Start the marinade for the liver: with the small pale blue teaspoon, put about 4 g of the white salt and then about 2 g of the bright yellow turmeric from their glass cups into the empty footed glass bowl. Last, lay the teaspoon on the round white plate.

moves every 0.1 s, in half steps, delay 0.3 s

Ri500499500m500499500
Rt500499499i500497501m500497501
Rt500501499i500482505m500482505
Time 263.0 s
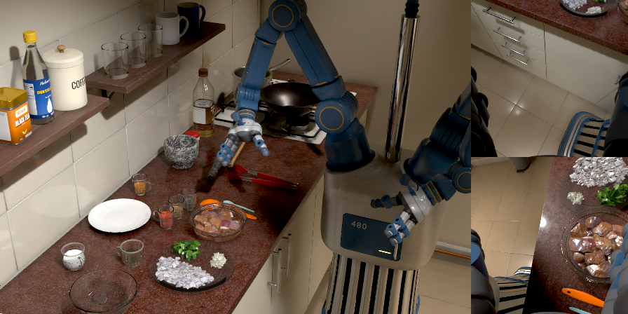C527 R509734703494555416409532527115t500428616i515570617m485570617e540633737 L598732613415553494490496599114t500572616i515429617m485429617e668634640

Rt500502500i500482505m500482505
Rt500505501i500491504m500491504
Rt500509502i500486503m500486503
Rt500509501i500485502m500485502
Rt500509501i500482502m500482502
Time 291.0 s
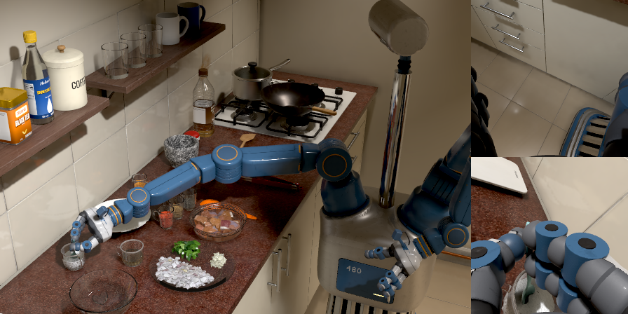C527 R389768640422516440440452564000t500474618i515490607m485490607e496747713 L598773612415553494490496599114t500572616i515429617m485429617e668675640

R502504496524500509500
R503506495528500510500
R505502490529500509500
R504498489526500509500
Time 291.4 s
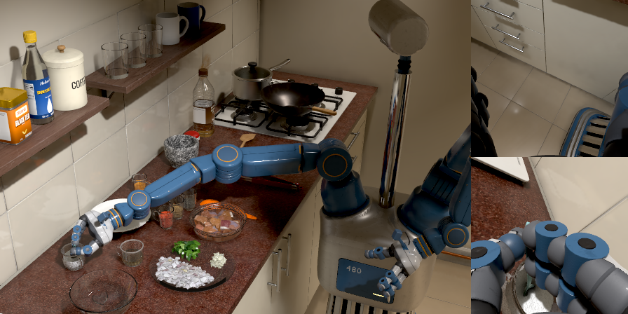C527 R389771640422520441442443558000t500474618i515490606m485490607e496747712 L598773612415553494490496599114t500572616i515429617m485429617e668675640

R502494490522500507500
R502492493518500505500
R503486495514502504500
R505482496511502504500
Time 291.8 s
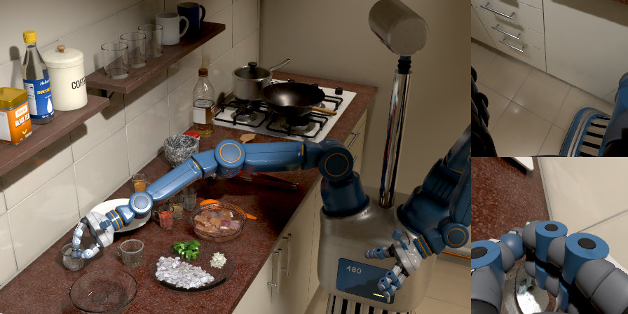C527 R389771638420526446447427543000t500474618i515490606m485490607e497738706 L598773612415553494490496599114t500572616i515429617m485429617e668675640

R505482493512500505500
R503484492515500505500
R504486489522500507500
R505488485526500509500
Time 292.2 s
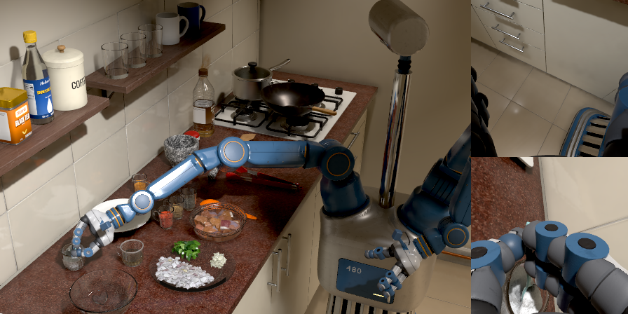C527 R390768636419529450450421536000t500474618i515490606m485490607e499732702 L598773612415553494490496599114t500572616i515429617m485429617e668675640

R505484485528500510500 L501500502
R505478488528500510500
R505480490522500507500
R503484492517502504500
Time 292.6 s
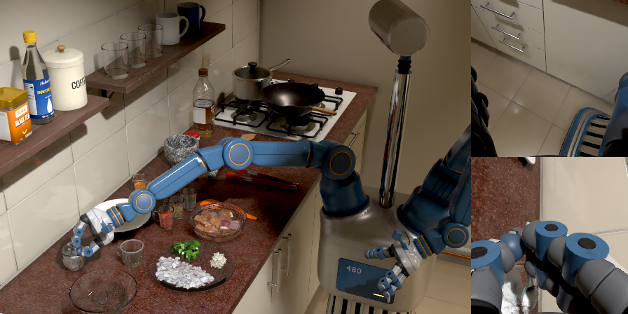C527 R391766634417532454454414523000t500474618i515490606m485490607e501728695 L598773612415553494490496599114t500572616i515429617m485429617e668675640

R502492496510502502500
hold
hold
hold
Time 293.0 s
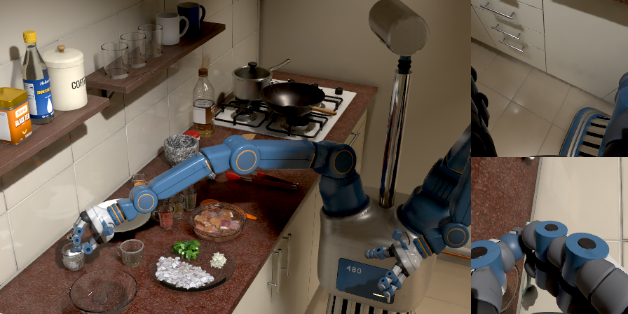C527 R392762631415534459459409510000t500474618i515490606m485490607e505725687 L598773613415553494490496599114t500572616i515429617m485429617e668675640

hold
hold
R509498489500498500500
R521494476499496498500
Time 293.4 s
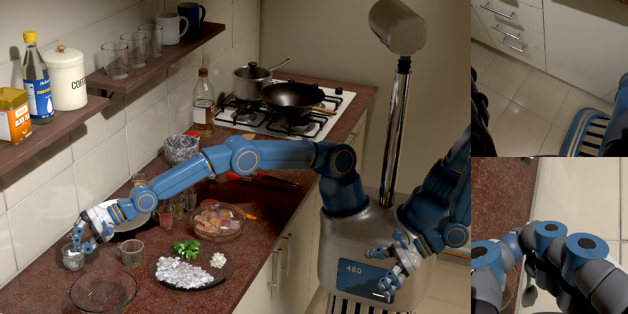C527 R392762631415534460459409510000t500474618i515490606m485490607e506725685 L598773613415553494490496599114t500572616i515429617m485429617e668675640

R535490456500494497500
R549488438500490494500
R559488424499488493500
R565490416499488493500
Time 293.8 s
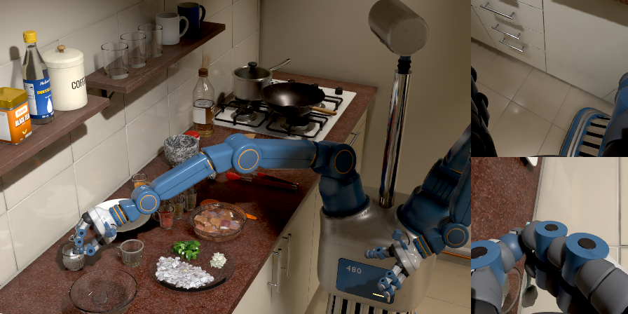C527 R396761626417535457458410509000t500474618i515490606m485490607e508722684 L598773613415553494490496599114t500572616i515429617m485429617e668675640

R568490414499488493500
R568492414498488491500
R568494417498488491500
R568498417499488493500
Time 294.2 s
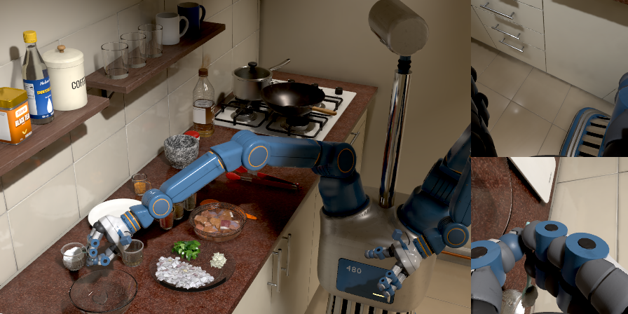C527 R408759611422538451453412505000t500474618i515490606m485490607e512717678 L598773613415553494490496599114t500572616i515429617m485429617e668675640

R566500415499488493500
R562502419498488491500
R545504445489490488500
R523506475478494484500
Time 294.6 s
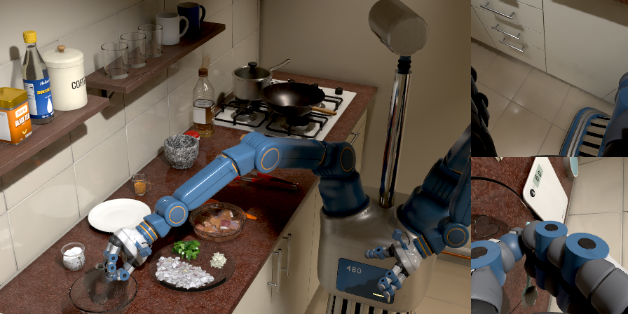C527 R425758590430543443447415501000t500474618i515490606m485490607e521715668 L598773613415553494490496599114t500572616i515429617m485429617e668675640

R501506504470496481500
R489506521469498480500
R484502527467500481500
R486502526467500481500
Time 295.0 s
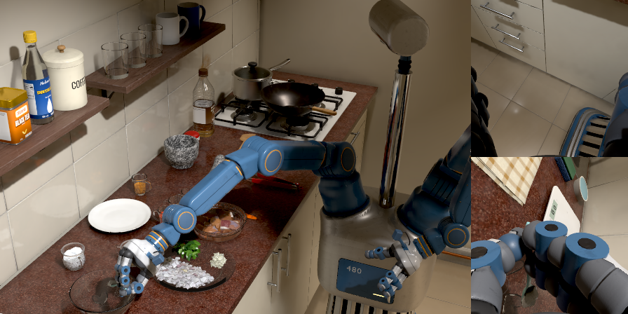C527 R431759582437542435439421507000t500474618i515490606m485490607e521716668 L598773613415553494490495599114t500572616i515429617m485429617e668675640

R484500524466498479500
R484502524466498479500
R483500526466500479500
R486500526467500481500
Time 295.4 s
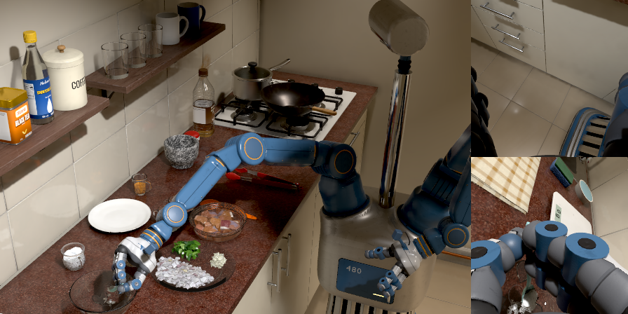C527 R428761587443535426428435525000t500474618i515490606m485490607e509720683 L598773613415553494490495599114t500572616i515429617m485429617e668675640

R486500526467498481500
R484498524464498481500
R484498524464500481500
R486500523469500482500
